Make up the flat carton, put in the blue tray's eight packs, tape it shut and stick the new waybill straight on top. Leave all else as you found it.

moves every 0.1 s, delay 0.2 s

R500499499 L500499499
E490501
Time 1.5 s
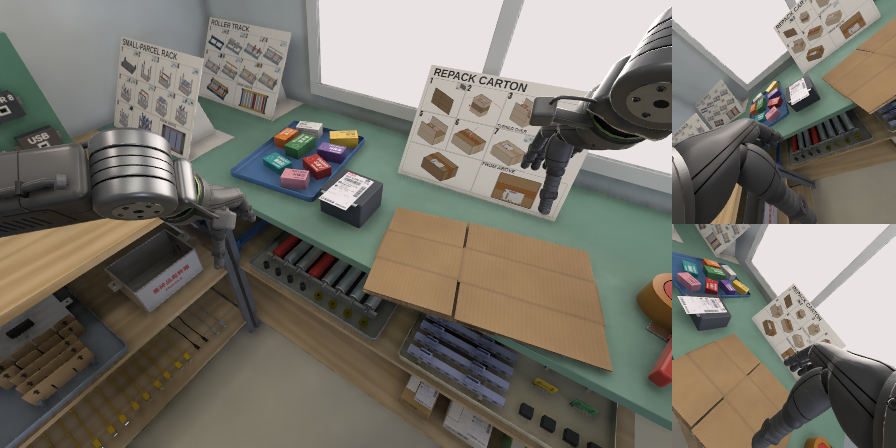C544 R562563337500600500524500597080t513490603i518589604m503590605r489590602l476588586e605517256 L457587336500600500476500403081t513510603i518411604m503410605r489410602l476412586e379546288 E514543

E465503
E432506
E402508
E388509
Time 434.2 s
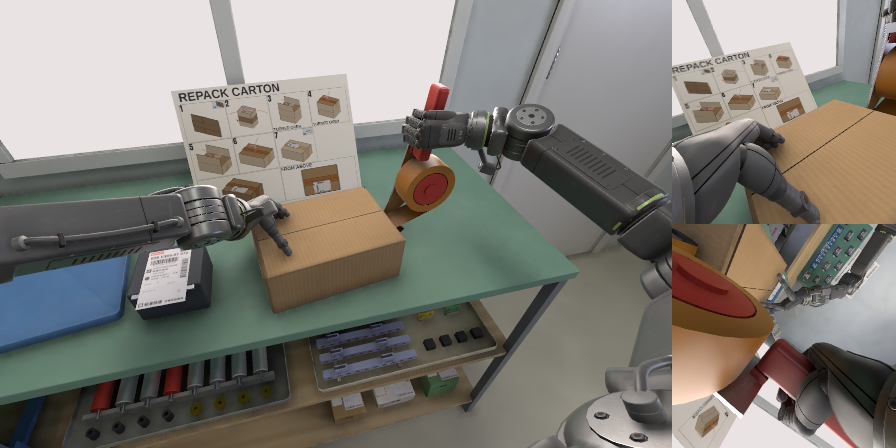C541 R528566396446512583416498446000t507531590i516526584m505524570r493521568l485523566e597568304 L471601362548586515514509401081t517510604i518414605m504411605r493408601l476412586e407540278 E474541

R490496496e497505502 Li500497499
R484494494e496508502
R479492492e495510502
R481493493e495510502 Lm499499500
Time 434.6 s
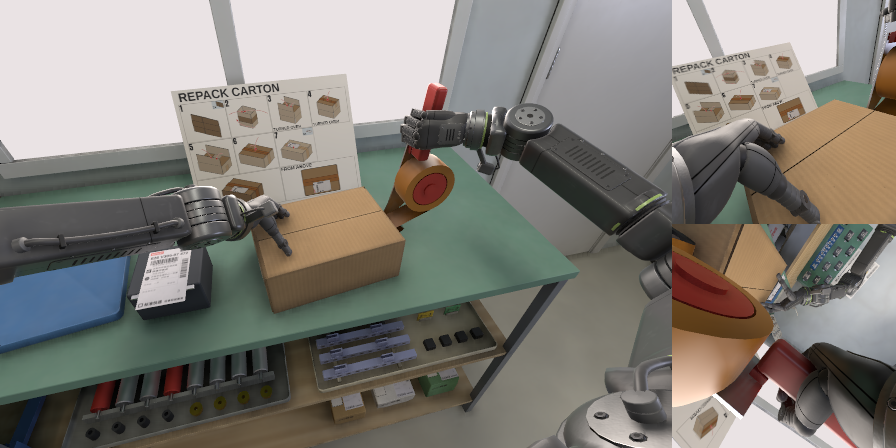C541 R527566395446512583416498446000t507531590i516526584m505524570r493521568l485523566e597569304 L471601362548586515514510401081t517510603i518414605m504411605r493408601l476412586e407541278 E474541

Re497506501
Lt496499500
hold
hold
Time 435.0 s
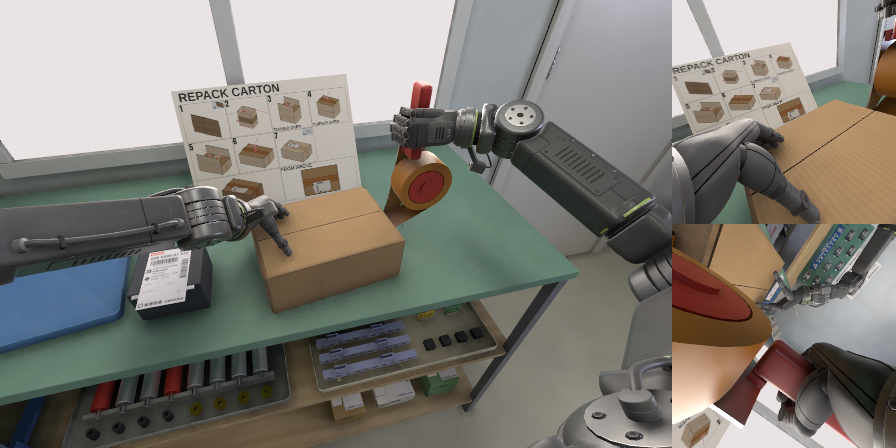C541 R522564393446513583416500446000t507530590i516526584m505524570r493522569l485523567e596571305 L471601362548586515514510401081t517510603i518412605m504411605r493408601l476412586e407541278 E474541

R497491499
R496484499e496502504
R496477499
R496476499499501501500
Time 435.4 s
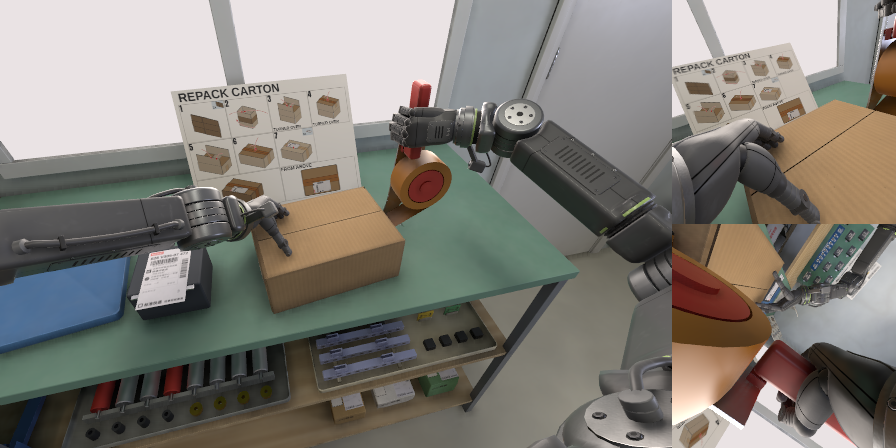C541 R522563393446513583416500446000t507530590i516526584m505524570r493522569l485523567e596571305 L471601362548586516514510402081t517510603i518412605m504411605r493408601l476412586e407541278 E474541

R496475499
R496477499499501501500
R496479499499501500500
R496481499499501499500
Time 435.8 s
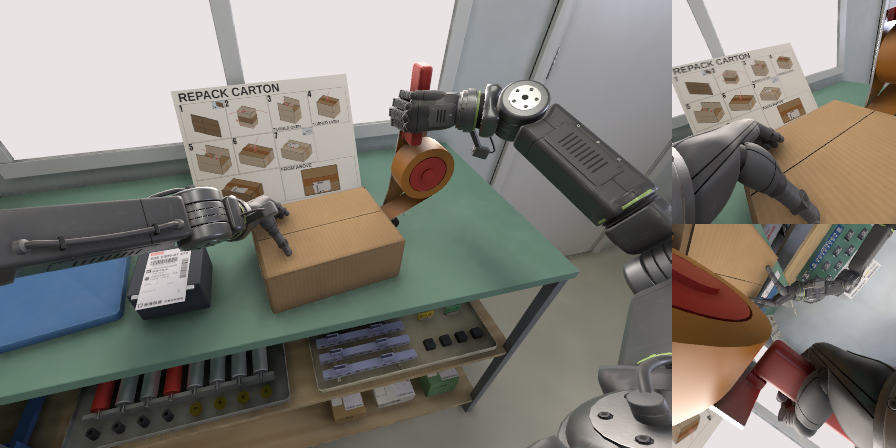C541 R521556393446513583416501446000t506530590i516526584m505524570r493522569l485523567e595570307 L471601362548586516514510402081t517510603i518412605m504411605r493408601l476412586e407541278 E474541

R495482498500501497500
R494484498501501495500
R495489498
hold
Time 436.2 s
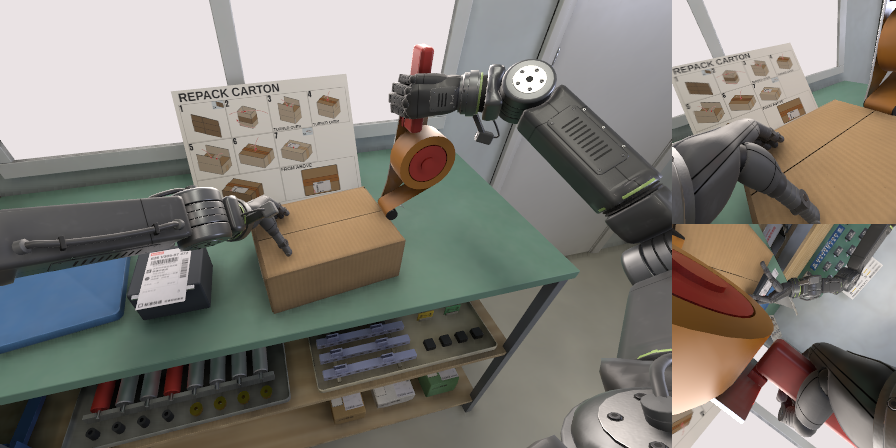C541 R520551393447514583416504446000t507531590i516526584m505524570r493522568l485523566e594568308 L471601362548586516514510402081t517510603i518412605m504411605r493408601l476412586e407541278 E474541

Rt501505497
R500498499500500499500m500500497
hold
Rm500500496l502499494
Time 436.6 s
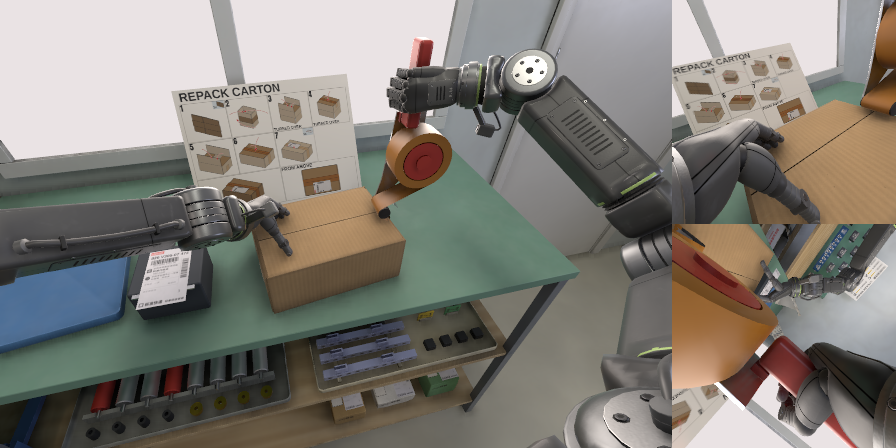C541 R519549392448515584416506446000t507532590i516526584m505524569r493521568l485522566e593567309 L472601362548586516514510401081t517510603i518412605m504411605r493408601l476412586e407541278 E474541

R503501502499497500500
R509504505499491501500
R511507506499487502500
R507510504500489500500
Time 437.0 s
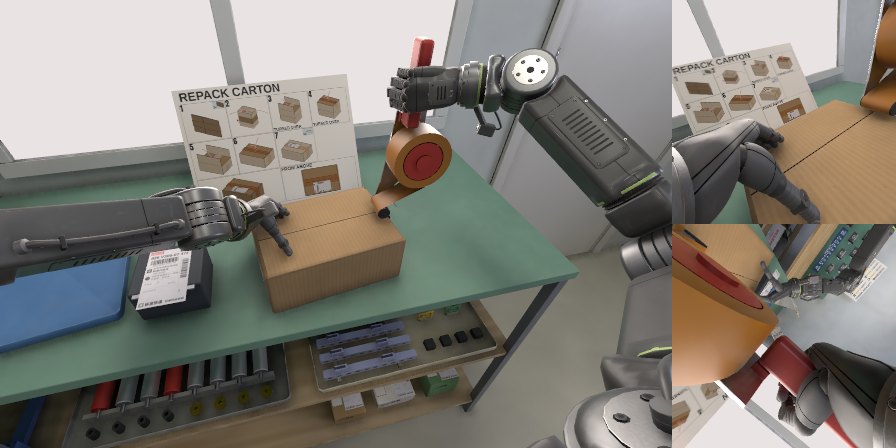C541 R520549393446514583417506445000t507532590i516526584m505525569r493521568l485523566e593567309 L472601362548586516514510401081t517510603i518412605m504411605r493408601l476412586e407541278 E474541

R502511501501493499500
R498508500501497498500
R493505497500499497500
R486502495500500497500
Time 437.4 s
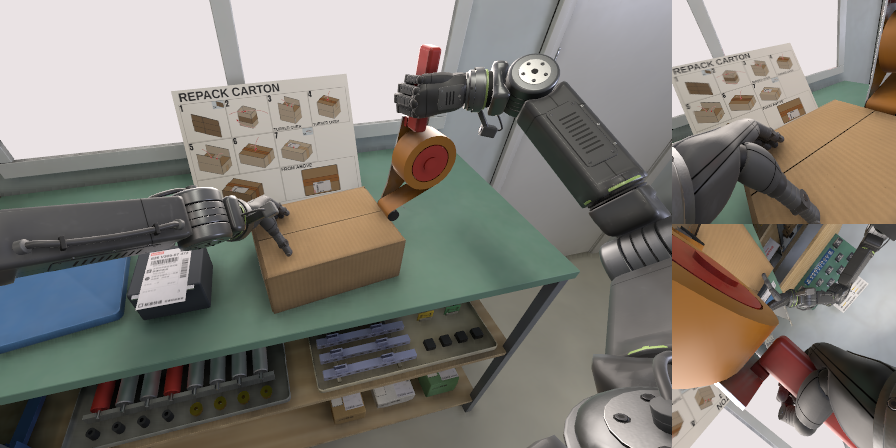C541 R522552394437513577423506436000t507532589i516526584m505525569r493521568l485523566e590570312 L471601362548586516514510402081t517510603i518412605m504411605r493408601l476412586e407541278 E474541

R479500492500500496500t501505497e498498502
R474498490501500496500t502507494e498497502
R471498489501500495500e496497504
R470498488501500496500e496497504
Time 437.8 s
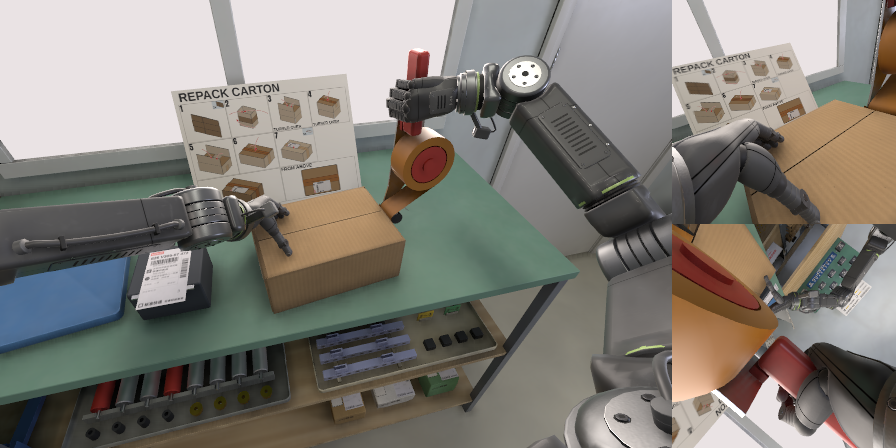C541 R518553393437515577424509436000t507532589i516526584m505525569r493521567l485523566e589570312 L471601362548586516514510402081t517510603i518412605m504411605r493408601l476412586e407541278 E474541

R469498487501500496500
R469498487500500497500t502507495
R468498487500500497500
R468499488500500498500
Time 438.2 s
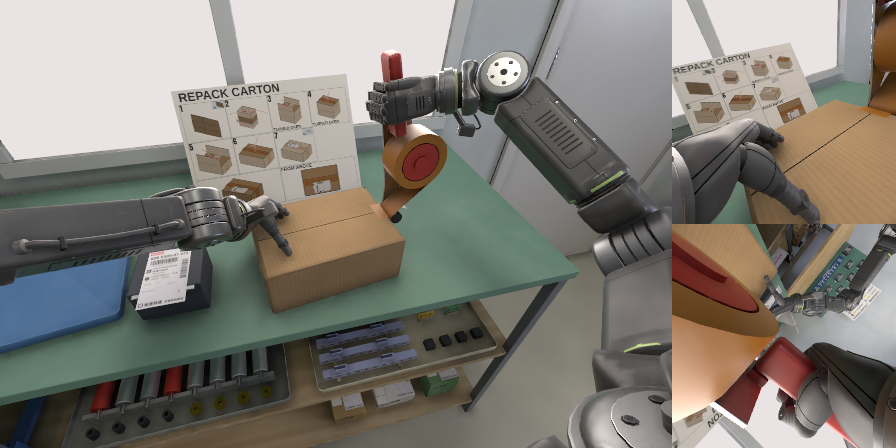C541 R509553389438517577425516436000t507531588i516526584m505524568r494522568l485523566e588569314 L471601362548586516514510402081t517510603i518412605m504411605r493408601l476412586e407541278 E474541

R468500489500500498500
R468500489500500499500
R472496490500501500500
R480492493499501501500
